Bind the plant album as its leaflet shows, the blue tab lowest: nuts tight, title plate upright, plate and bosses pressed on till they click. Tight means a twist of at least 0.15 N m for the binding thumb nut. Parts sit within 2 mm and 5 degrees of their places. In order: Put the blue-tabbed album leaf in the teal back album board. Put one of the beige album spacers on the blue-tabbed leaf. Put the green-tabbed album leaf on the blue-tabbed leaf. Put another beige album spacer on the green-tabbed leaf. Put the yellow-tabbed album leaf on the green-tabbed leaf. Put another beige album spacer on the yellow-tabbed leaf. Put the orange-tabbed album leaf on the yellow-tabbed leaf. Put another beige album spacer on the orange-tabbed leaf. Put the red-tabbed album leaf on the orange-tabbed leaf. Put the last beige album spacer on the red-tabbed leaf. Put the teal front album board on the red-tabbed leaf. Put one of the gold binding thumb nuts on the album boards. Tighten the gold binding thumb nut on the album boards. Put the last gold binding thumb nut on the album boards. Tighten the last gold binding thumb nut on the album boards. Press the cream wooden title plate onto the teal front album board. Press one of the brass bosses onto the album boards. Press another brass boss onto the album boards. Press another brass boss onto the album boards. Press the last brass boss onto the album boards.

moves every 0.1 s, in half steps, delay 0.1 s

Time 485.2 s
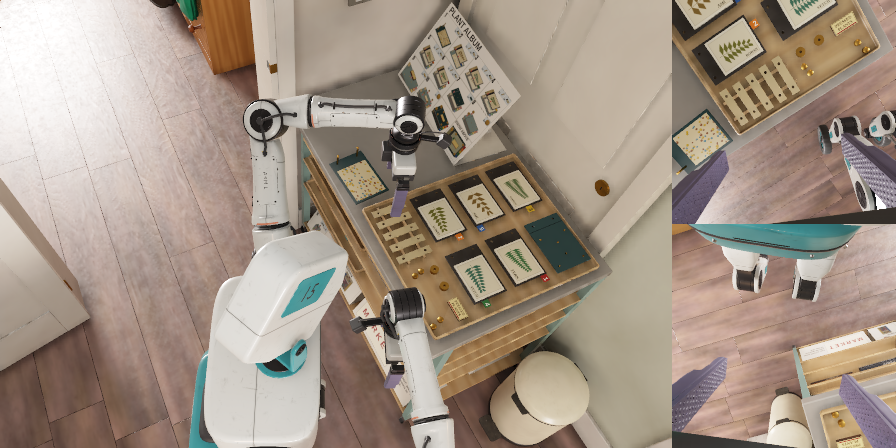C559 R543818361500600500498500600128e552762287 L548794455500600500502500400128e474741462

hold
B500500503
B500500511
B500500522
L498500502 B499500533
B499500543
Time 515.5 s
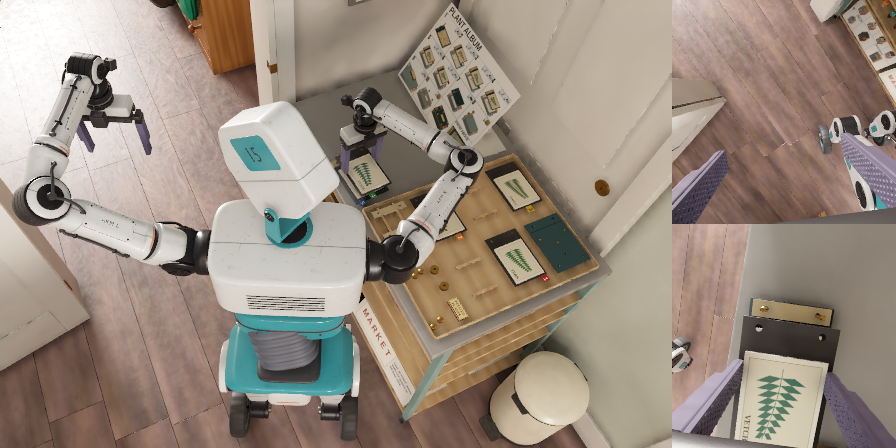C559 R533855520500600500587500549091e592791472 L380794480500600500600500498128e371741407

R489500522
R487502522
R490506516
R497508509
R498512502
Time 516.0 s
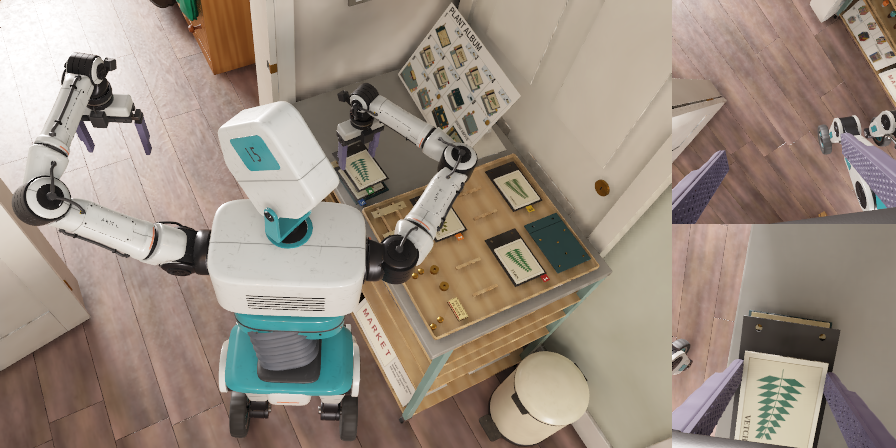C559 R531856524500600500587500549091e588792475 L380795480500600500600500498128e371741407

R500520500
R500526500
R500518500
hold
hold
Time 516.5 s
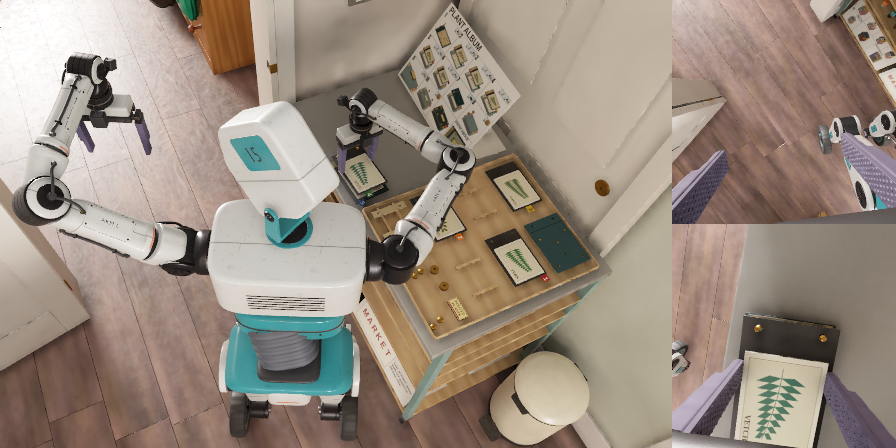C559 R531860524500600500587500549091e588794475 L380795480500600500600500498128e371741407

R500510500
R500522500
R502530500e502508500
R500528498e500504500
R500516500
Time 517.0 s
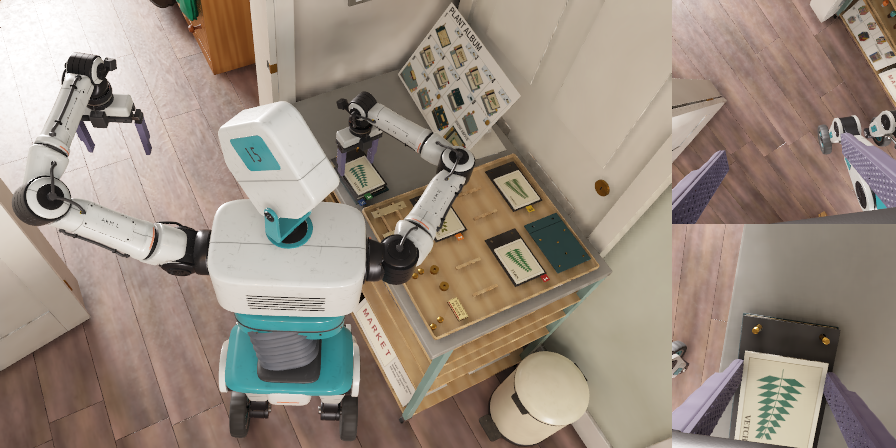C559 R531865524500600500587500549091e588795475 L380794480500600500600500498128e371741407

R500506500500500500511
hold
hold
hold
hold
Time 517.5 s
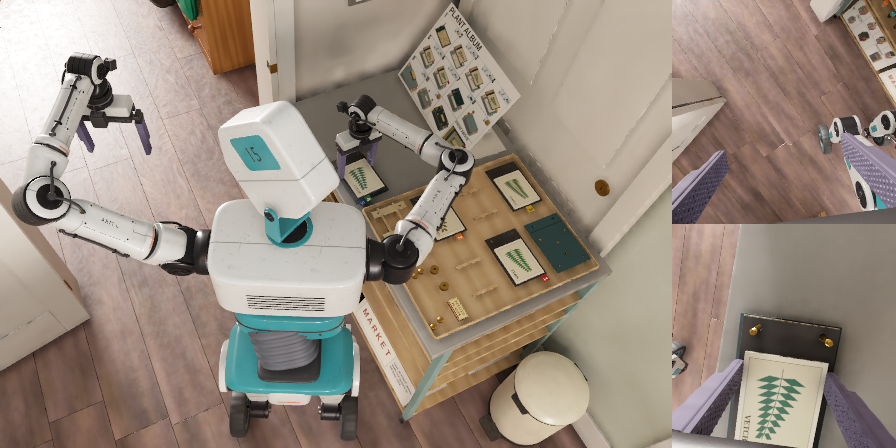C559 R531867524500600500587500549100e588796475 L380795480500600500600500498128e371741407

hold
hold
hold
R500482500
R501464496500498500500
R511450480500486500500
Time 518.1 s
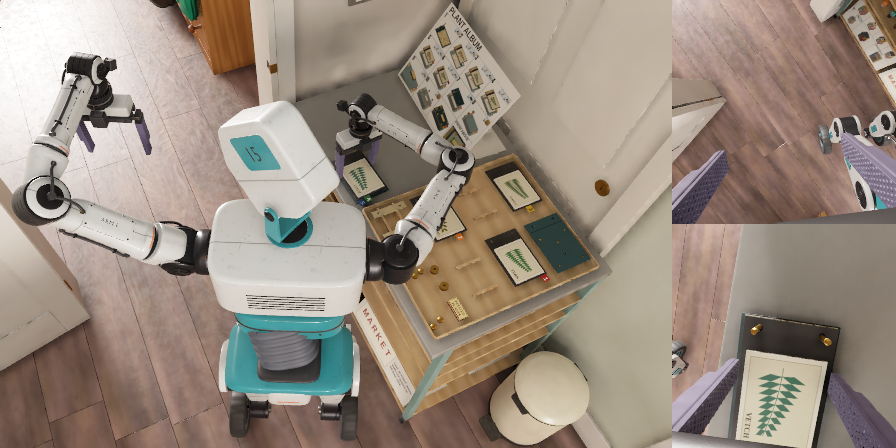C559 R531863524500600500587500550102e588794475 L380795480500600500600500498128e371741407

R523446462500470500500
R537464440500452500500
R547486422498438498460
R551498413498432498460
R551500411498432500460
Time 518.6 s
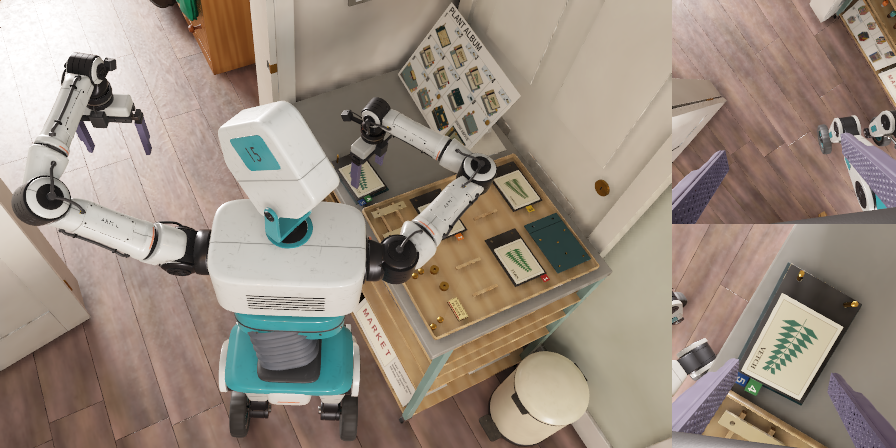C559 R541855507500600501554499584100e602791463 L380795480500600500600500498128e371741407

R551502411498432500460
R551502411498432500460
R551502411498432498468
R549504413498432498500
R548506418498436498500
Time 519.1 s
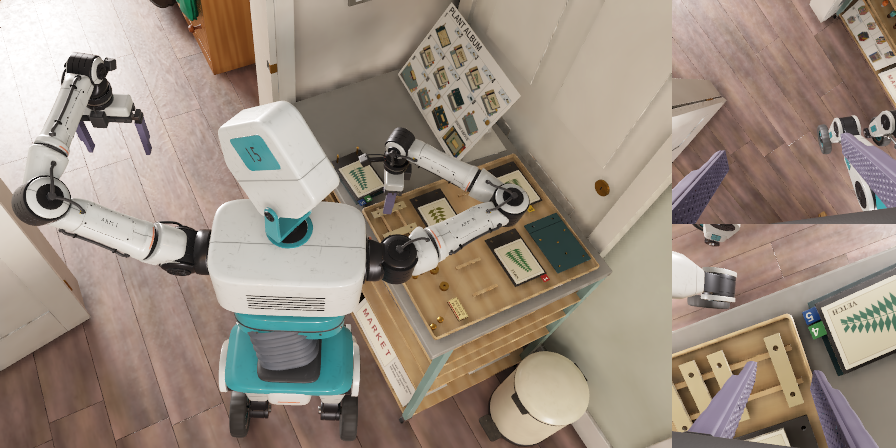C559 R555855483500600501492499600062e618793441 L380795480500600500600500498128e371741407

R545506424498442500500
R534508442496456501500
R521510464498472498500
R510506484498486498500
hold
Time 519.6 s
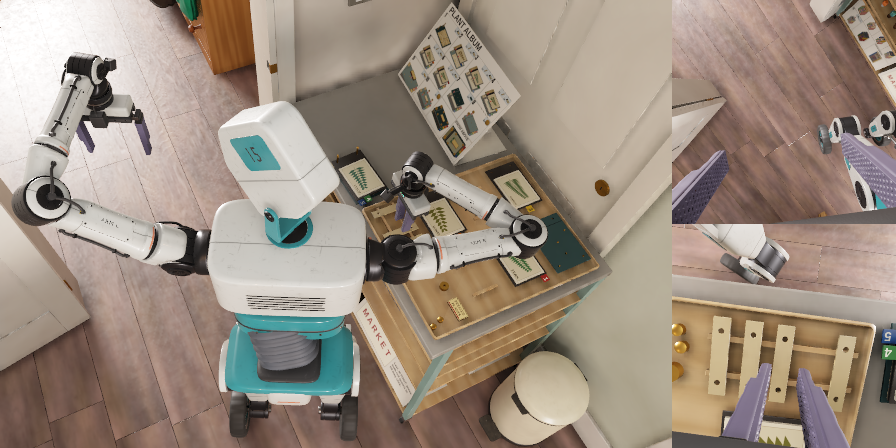C559 R563857470500600501458499591030e623794424 L380795480500600500600500498128e371741407

hold
hold
R500516500
R500530498
R500534498
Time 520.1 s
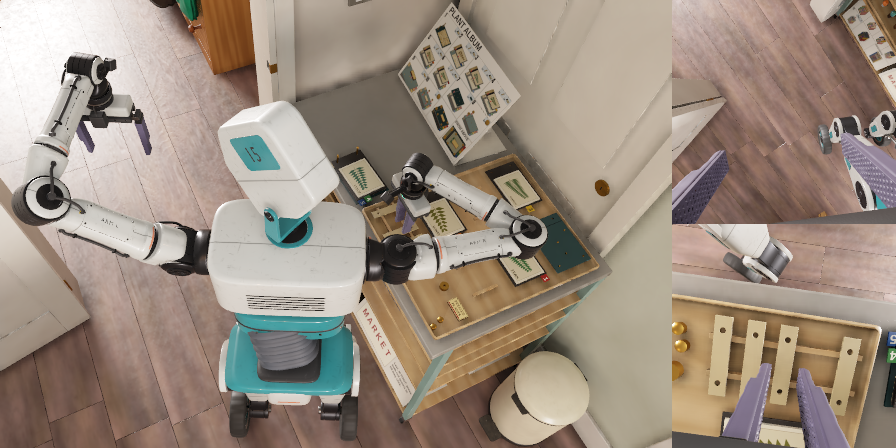C559 R563860469500600500458500591030e623795425 L380795480500600500600500498128e371741407

R500532500
R500526500
R500518500
R500510500
hold
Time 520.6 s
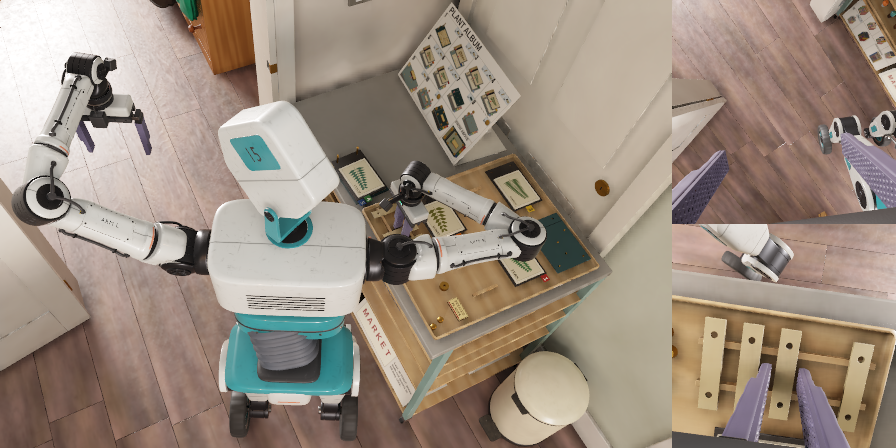C559 R563866469500600500458500591030e623796425 L380794480500600500600500498128e371741407

R500502500
R500502500500502500482
R500500500
hold
hold
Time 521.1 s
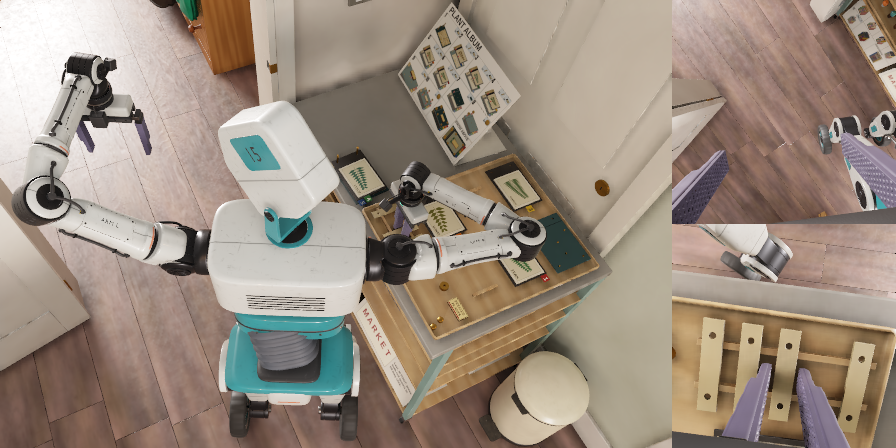C559 R563867469500600500459500591021e623796425 L380795480500600500600500498128e371741407

hold
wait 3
R498478500
R495458509
R482450539500498500500e489482546 Le500500502
R469456572500496500500
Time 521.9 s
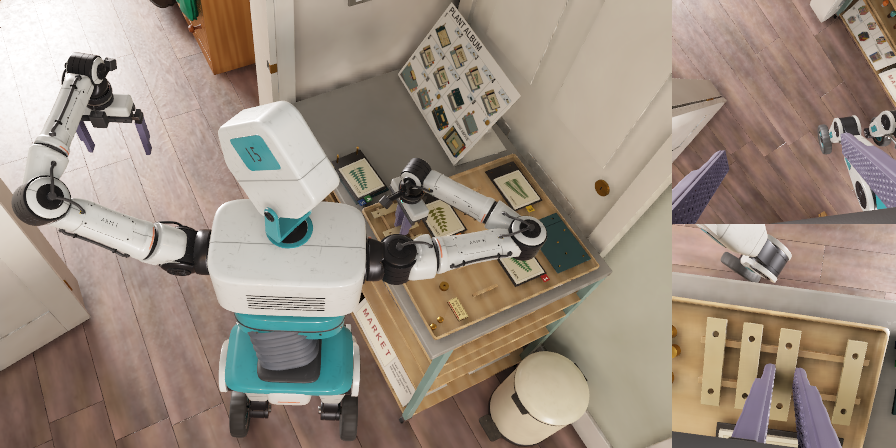C559 R562861471500600500458500591021e622794429 L380794480500600500600500498128e371741407

R459472591
R452490598500498500500
R453500602502496500500
R453502602
R453500602502496502500e441492576
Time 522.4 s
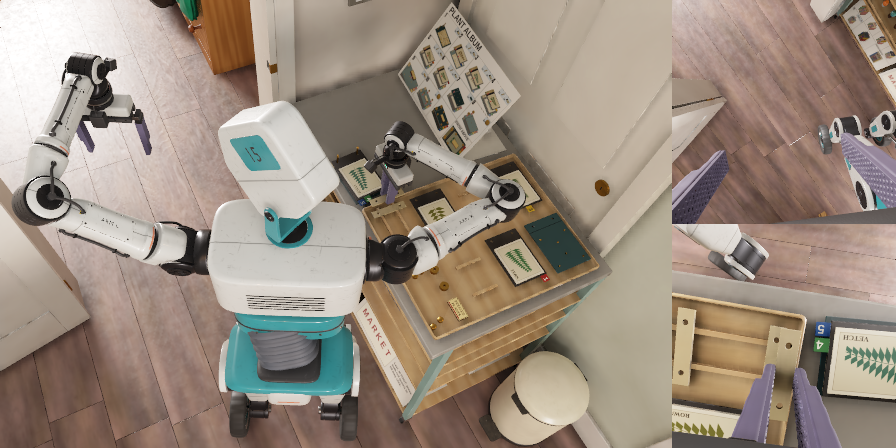C559 R550856497500600499455501589021e609793456 L380794480500600500600500498128e371741407

R453500604
R453500604504496499500
R453502602504496499500
R457502600
R460502593502498500500
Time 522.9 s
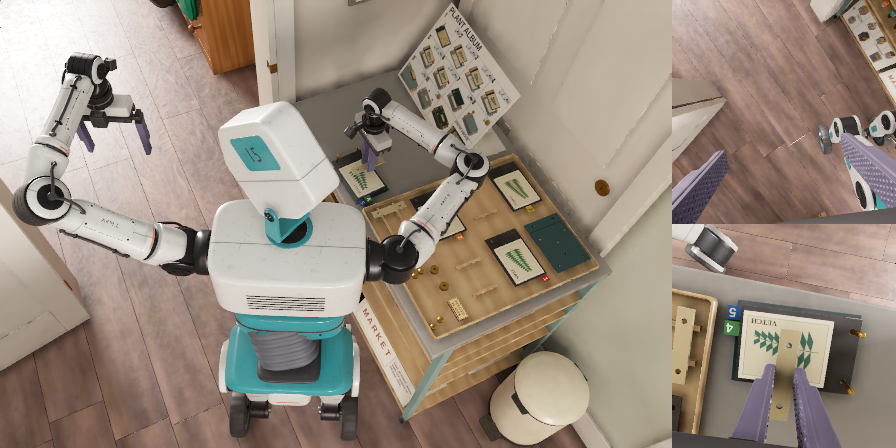C559 R537855525500600499452501588021e588792474 L380794480500600500600500498128e371741407

R469500572504496499500
R481500547
R494500525
R499502508
hold
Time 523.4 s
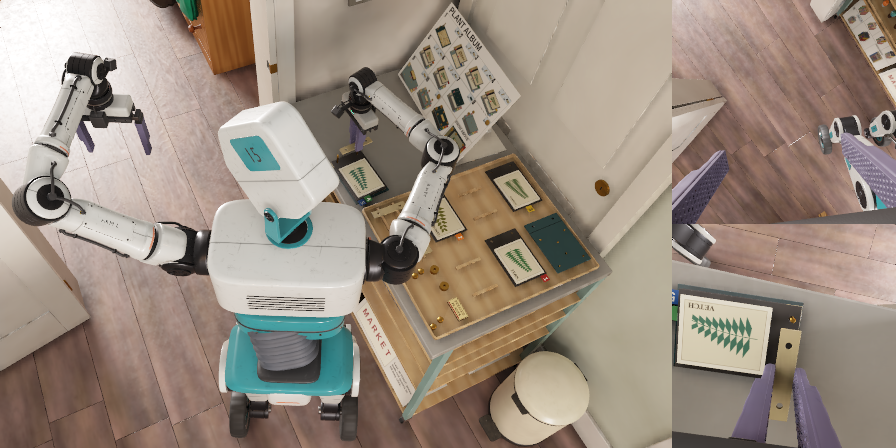C559 R531855539500600500451500587021e578792480 L380794480500600500600500498128e371741407

hold
R485500492
R471500484
R471502482
R480506487
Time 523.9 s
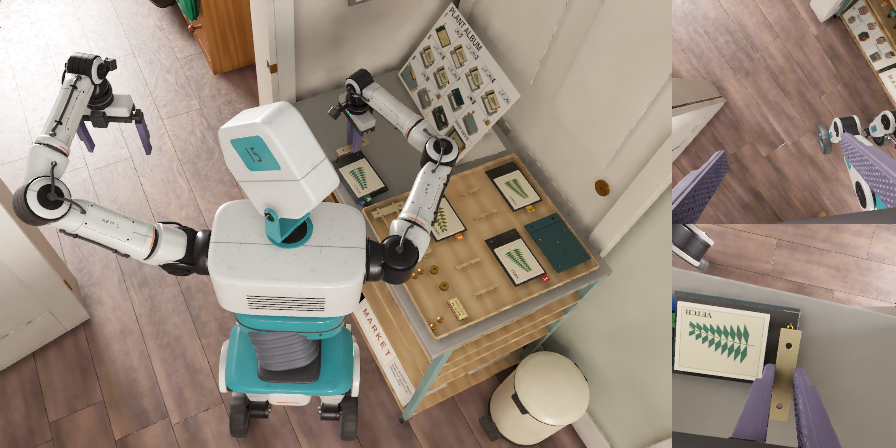C559 R527856536500600501451500587021e577792480 L380795480500600500600500498128e371741407

R489510494
R496512499498500502500
R500520500
R500526500500500500500
R500518500
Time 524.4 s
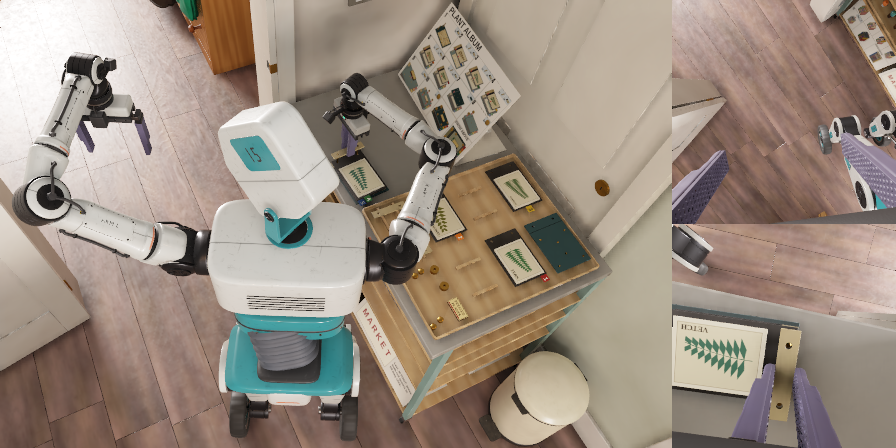C559 R525860535499600500451500587021e577794480 L380795480500600500600500498128e371741407

R500506500
hold
hold
R500510500
R500520500
